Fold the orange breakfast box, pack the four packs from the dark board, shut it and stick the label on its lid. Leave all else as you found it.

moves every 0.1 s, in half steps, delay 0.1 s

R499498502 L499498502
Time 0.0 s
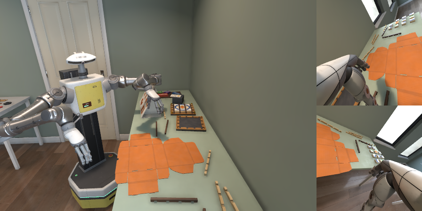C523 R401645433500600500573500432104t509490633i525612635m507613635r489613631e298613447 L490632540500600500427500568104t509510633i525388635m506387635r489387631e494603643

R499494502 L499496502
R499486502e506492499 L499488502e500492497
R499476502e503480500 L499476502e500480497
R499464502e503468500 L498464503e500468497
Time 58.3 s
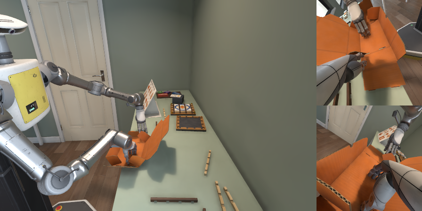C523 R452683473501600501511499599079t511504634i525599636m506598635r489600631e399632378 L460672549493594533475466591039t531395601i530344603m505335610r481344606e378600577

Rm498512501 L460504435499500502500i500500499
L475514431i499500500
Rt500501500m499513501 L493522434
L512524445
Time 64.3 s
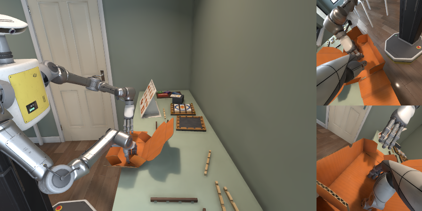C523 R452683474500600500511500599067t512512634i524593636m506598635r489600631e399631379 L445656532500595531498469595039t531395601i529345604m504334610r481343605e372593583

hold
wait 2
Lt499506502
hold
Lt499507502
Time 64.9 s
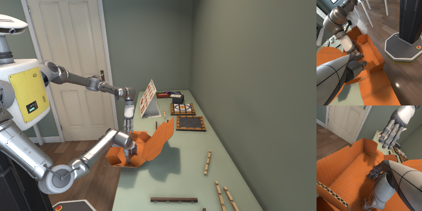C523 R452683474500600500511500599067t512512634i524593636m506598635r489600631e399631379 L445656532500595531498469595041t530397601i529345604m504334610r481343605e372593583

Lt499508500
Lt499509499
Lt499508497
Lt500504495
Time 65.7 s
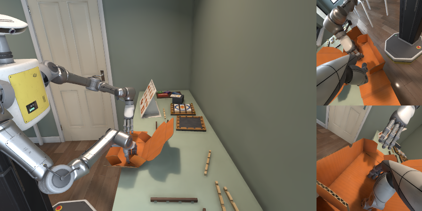C523 R452683474500600500511500599067t512512634i524593636m506598635r489600631e399631379 L445656532500595530498470595053t529409596i529345604m504334610r481343605e372594583

L519518494458474517500t500500498
L525522493450468519500
L526526491446464521500
L526528491445464522500
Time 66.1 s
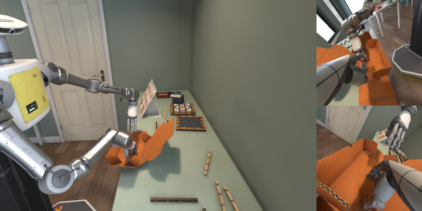C523 R452683474500600500511500599067t512512634i524593636m506598635r489600631e399631379 L448660530485599498481499598054t529410595i529345604m504334610r481343605e372600579

L525526493445466520500t500500501
L522528493446464521500t500500502
L520528492449466520500t500500501i500500501
L519528491456470518500t500500499
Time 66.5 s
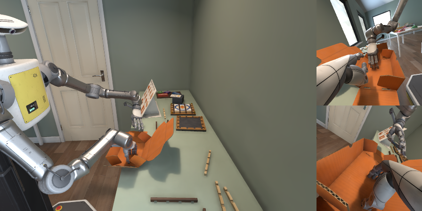C523 R452683474500600500511500599067t512512634i524593636m506598635r489600631e399631379 L452664527476589461458527587054t529410595i529345604m504334610r481343605e373607574

L510534493467478511500
L501540496481488506500
L494540498493494503500
L488538499t500500501
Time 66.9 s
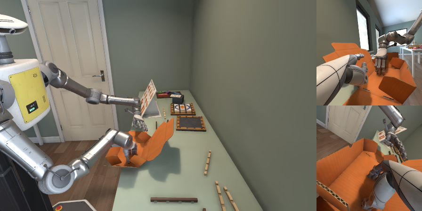C523 R452683474500600500511500599067t512512634i524593636m506598635r489600631e399631379 L455672525477573435442543569054t529410594i529345605m504334610r480343605e375615565

L480526501t500500502
L472516502501502498500t500500501
L466510503502502497500t500500499
L464510502r500502502
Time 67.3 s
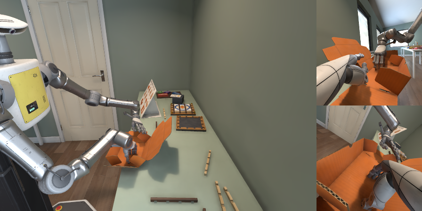C523 R452683474500600500511500599067t512512634i524593636m506598635r489600631e399631379 L450677525478573436442543569054t529410596i529345605m504334610r481341603e371617565

L464514502503500500500
L467516501
L473520500501500498500t500500501
L474524502t500500502
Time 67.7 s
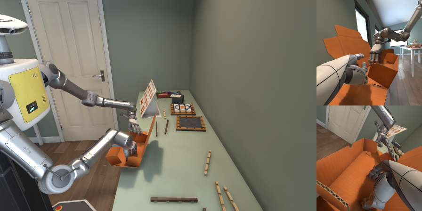C523 R452683474500600500511500599067t512512634i524593636m506598635r489600631e399631379 L443679526479574436443543569054t529410595i529345605m504334610r483341602e364619567

L478524499502500501500t500500501
L481524499503500502500t500500499
L488516499
hold
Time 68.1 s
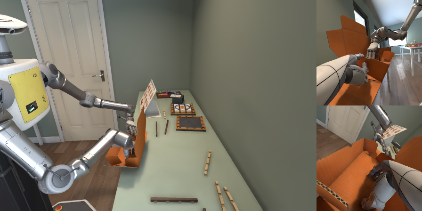C523 R452683474500600500511500599067t512512634i524593636m506598635r489600631e399631379 L439684527481575436444545569054t529409595i529345605m504334610r486340600e361620566

L500504497502500504500
Lt500500501
R497516493 Lt500500502
R493494493 Lt500500501
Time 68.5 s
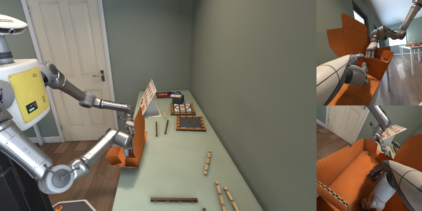C523 R452683474500600500511500599068t512511634i524593636m506599635r489600631e399631379 L439684527481575436444545569054t529410596i529345605m504334610r486340600e361621566

R489466495e496502495 Lt500500499
R486430500i501501500m501498501r500498500
R482408502500502500500t500498500i501502500m500500501r500499500
R471414506500504500500
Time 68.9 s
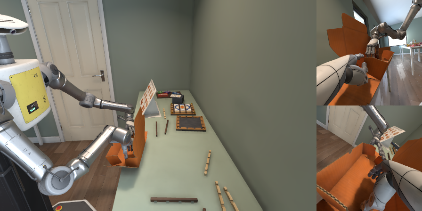C523 R450674473500600500511500599077t511505634i525598636m507598635r489599631e399632378 L439684527481575436444545569054t529409595i529345605m504334610r487340600e361621567

R457432516m500501500r500501500 Lt500500501
R432456533500504500500 Lt500500502
R413478546500504500500e487508518 Lt500500501
R396492556500504500500e501500513 Lt500500499
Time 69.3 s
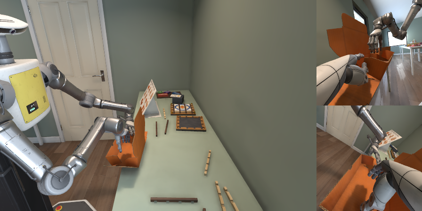C523 R440662478500600500514500599080t511503634i525599636m506599636r489600631e398632379 L439684527481575436444545570054t529410596i529345605m504334610r486339600e361621567

R392496559500504500500e494504523 Lt500500498
R394500557499506502500e471518541
R399502556
R420514551502504501500 Lt500500501
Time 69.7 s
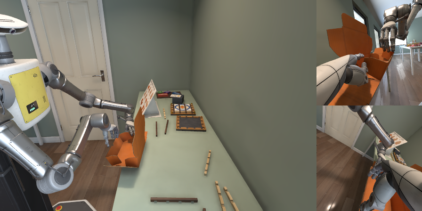C523 R418662490500600499518501598080t511503634i525599636m506599636r489600631e395634383 L439684527481575436444545570054t529409594i529345605m504334610r486339600e361620567

R446532542 Lt500500502
R471554534
R489566529500500500500 Lt500500499
R507554522
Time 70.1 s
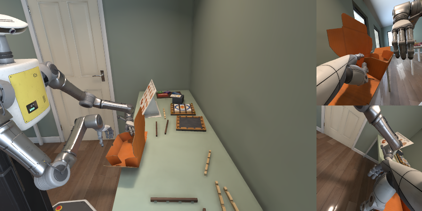C523 R408670499499600499519501598080t511503634i525599636m506599636r489600631e387638391 L439684527481575436444545570054t529410596i529345605m504334610r486339600e361620566

R518532513
R530508502
R540496496 L500504497503500502500t500500501
R542490493 L504508501507500493500t500500502
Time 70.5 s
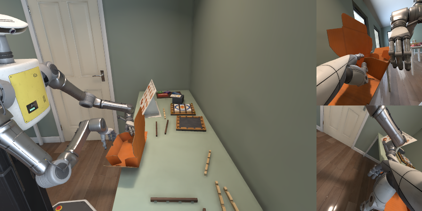C523 R414675502500600499519501598080t511503634i525599636m506599636r489600631e388637394 L439684527482575437444545570054t529409595i529345605m504334610r486339600e361620566

R538490495 L509510501512500484500t500500501e497498505
R522494496 L512512504515500476500t500500499
L511514505515498472500
R500498497r499500501 L512514504515498472500
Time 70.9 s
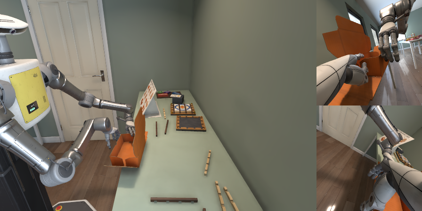C523 R419674501500600500519501598080t511503634i525599636m506599636r489600631e392636394 L442686528495582443452549573053t529409595i529345605m504334610r484340600e358621567

L512512504516500470500
L515514503516500470500t500500501
Rr499499500 L514514505515500469500t500500502
L512514504514500470500t500500501
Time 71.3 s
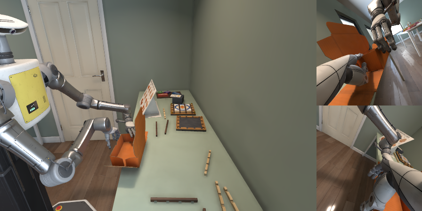C523 R419674501500600500519501598080t511503634i525599636m506599636r488600632e392636393 L446689530515586451464551578054t529409596i529344604m504334610r482341602e355623566

L508514503513500475500t500500499r499502503
Rr501500500 L504510501510500485500r499501501
Lr499500500
Li502504504r499501502
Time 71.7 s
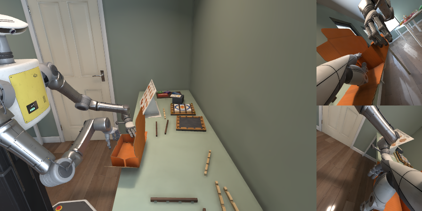C523 R419674501500600500519501598080t511503634i525599636m506599636r488600632e391636393 L448690530525586455469551580055t529409595i527342601m504334610r482340601e353625565

Lt500500501
Lt500500502i502503503r499504505
Lt500500501i502501501r499506507
Lt500500499
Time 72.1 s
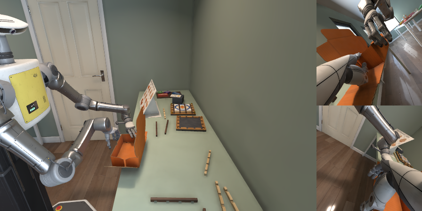C523 R419674501500600500519501598080t511503634i525599636m506599636r489600632e391636394 L448690531525586455469551580054t529409596i526344603m504334610r482339600e353625565

R500498497 Lt500500498i503501502r499503504
Li503502503r499502503
Li502502504r499502503
Lt500500501
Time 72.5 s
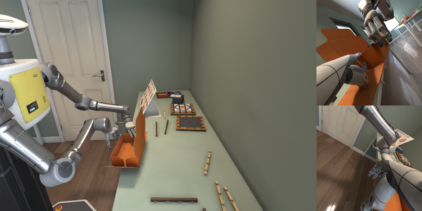C523 R419674501500600500519501598080t511503634i525599636m506599636r489600632e392636393 L448690531525586455469551580055t529409594i527343601m504334610r482340600e353625565

L497506498t500500502i501504504r499502503
R498498499 Lr499502502
Lt500500499i503504504
Li505501501r499503504
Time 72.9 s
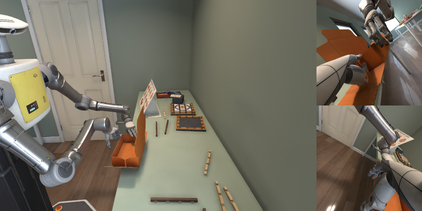C523 R419674501500600500520501598080t511503634i525599636m506599636r489600632e392636393 L448690531525586455469552580054t529409596i524344603m504334610r482340600e353625565

Lr498503504
R497498498t500501500i500499500m500499500
R485490494500498500500t501504500i500496500m500495500r500496500 Lt500500501i505501501
R472482485i500496500 Lt500500502
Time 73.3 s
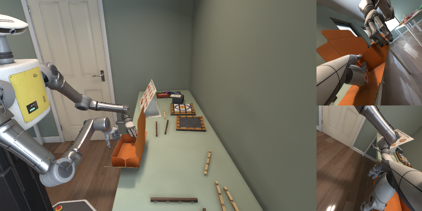C523 R418673501500600500519500598077t511504634i525598636m506598636r489599632e391636393 L448690531525585454469552580054t529409595i525344604m504334610r481340600e353625565

R473476462503496500500t501505500i500496500m500495500r500496500
R483472434506494499500t500503500i500499500m500499500r500496500 Lt500500499
R493464407508492499500t501516499i499491500m500495499
R495458386510492500500t500501500i500498500m500499500r500499500
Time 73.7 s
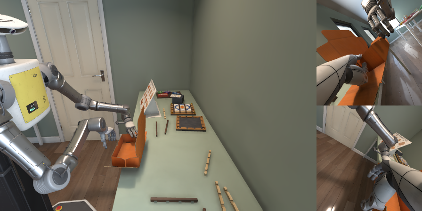C523 R414668492501600502516498599069t512509634i525594636m506594636r489594632e390637386 L448690531525585454469552580054t529409595i526344604m504334610r481340600e353625565

R493456375512492501500i500499500r500499500
R492456372510492500500m500501500 Lt500500501
R499460374510492500500i500501500 Lt500500502
R509464374507494500500
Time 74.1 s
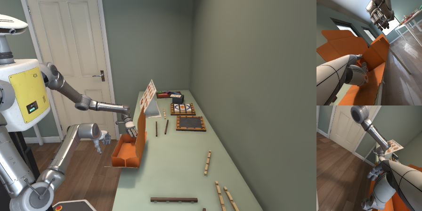C523 R413660467501599510511489599066t512510634i525592636m506592635r489593632e387634360 L448690530525585454469552580054t529409595i526344604m504334610r481340600e353625565

R524472372506498502500 Lt500500499
R537480372504500501500
R545486375503502500500
R549488378503502500500
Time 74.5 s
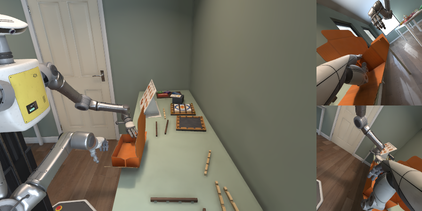C523 R419654442502599515509485598066t512510634i525592636m506592635r489592632e384622333 L448690530525585454469552580054t529409595i526344604m504334610r481340600e353625565

R558494387504502501500e494410412 Lt500500501r498503503
R570500398504500501500e504414432 Lt500500502
R582510419507496500500e523428460 Lr498502503
R593518438507492500500e539448486 Lt500500499r499501502
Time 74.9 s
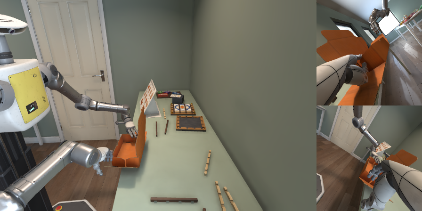C523 R431654420502598519509481598066t512510634i525592636m506592635r489592632e383604314 L448690530525586455469552580054t529409596i526344604m504334610r480340601e353625564

R582520457507492500500e540470502 Lr500502503
R562514471506494499500 Li504501500r500504505
R532506486
R511500495 Lt500500501
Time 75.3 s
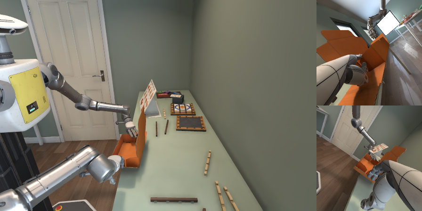C523 R447657411501597524504476597066t512510634i525592636m506592635r489592632e389596312 L448690530525585455469552580054t529409595i526344603m504334610r481339600e353625565

R497500500500500500500 Lt500500502r499503503
R497500500
Lt500500499r499502503
Lr499501502
Lr499502503
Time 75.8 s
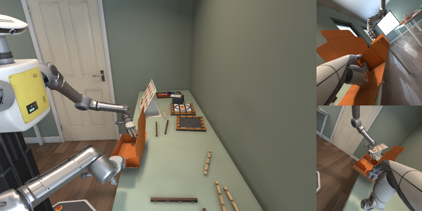C523 R448657411501597524504476597066t512510634i525592636m506592635r489592632e390596313 L448690530525586455469551580054t529409596i526344603m504334610r481340600e353625565

Li503501501r499503504
Rr500507500 Lt500500501
Rr499517499 Lt500500502
Rr498518498 Lt500500501
Rr496518497 Lt500500499
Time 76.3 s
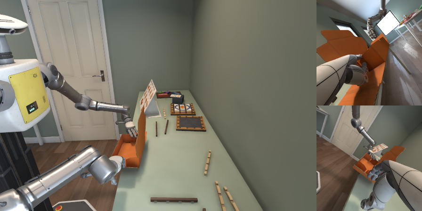C523 R447657411501597524504476597066t512510634i525592636m506592635r488605631e390596313 L448690530525586455469551580054t529409596i526344603m504334610r480339600e353625565

Rr496518495 Lt500500498
Rr497517494
Rr498517492
Rr498516491 Lt500500501
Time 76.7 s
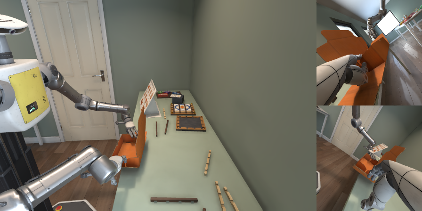C523 R447658411501597524504476597067t512509634i525592636m506592635r484628625e390596313 L448690530525586455469551580054t529409594i526344603m504334610r480339600e353625565

Rr498516490 Lt500500502
Rr498513491
Rr499510493 Lt500500499
Rr499507494
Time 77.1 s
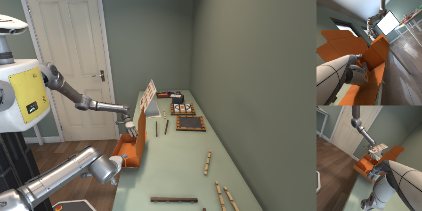C523 R447658411501597524504476597067t512509634i525592636m506592635r482647613e390596313 L448690530525586455469551580054t529409596i526344603m504334610r480339600e353625565

Rr500506495
Rr500505495
Lt500500501
Lt500501502
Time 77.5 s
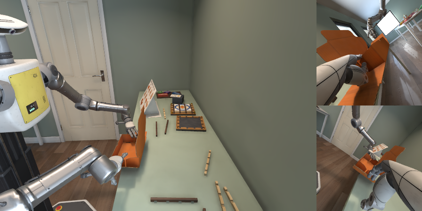C523 R447658411501597524504476597066t512510634i525592636m506592635r481655607e390596313 L448690530525586455469551580054t529409595i526344603m504334610r480339600e353625565

R499500502
Lt500500499
R499498502
hold
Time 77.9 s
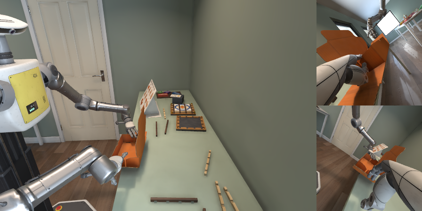C523 R448658411501597524504476597066t512510634i525592636m506592635r481656605e390597313 L448690530525586455469551580054t529410595i526344603m504334610r480339600e353625565

R497498500
R497510500 Lt500500501
R498536499 Lt500500502
R499550502500498500500 Lt500500501
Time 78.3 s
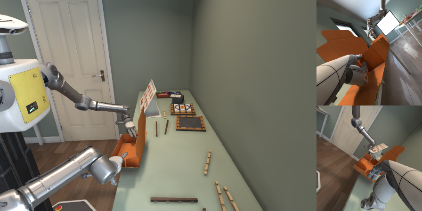C523 R447661411501597524504476597066t512510634i525592636m506592635r481656605e390598313 L448690530525586455469551580054t529409596i525344603m504334610r480339600e353625565

R499542509 Lt500500499
R500518524
R503492541
R506474551
